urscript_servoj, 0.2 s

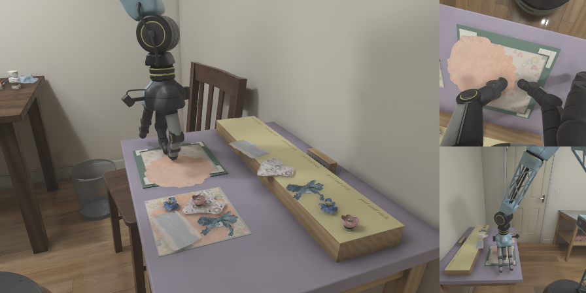R joints -31 48 -23 112 31 24 -127, 657 108 29, 3 -8 -100, -41 91 -8, 20, tips 0 -23 176, 30 123 159, 0 20 178, -30 125 157. Torso joints 558. Base. Camera 708 -638 373, 10 90 -42, 99 -10 1
servoj([-0.5335, 0.8461, -0.3974, 1.9546, 0.5350, 0.4247, -2.2241])
rq_move(222)
set_thumb([0.000, -0.023, 0.176])
set_index([0.030, 0.123, 0.159])
set_middle([0.000, 0.020, 0.178])
set_ring([-0.030, 0.125, 0.157])
set_torso([0.558])
set_base([0.000, 0.000, 0.0000])

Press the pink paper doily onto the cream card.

servoj([-0.5734, 0.8541, -0.4271, 1.9587, 0.5209, 0.4121, -2.2001])
set_index([0.030, 0.126, 0.156])
set_base([0.000, 0.000, 0.0001])
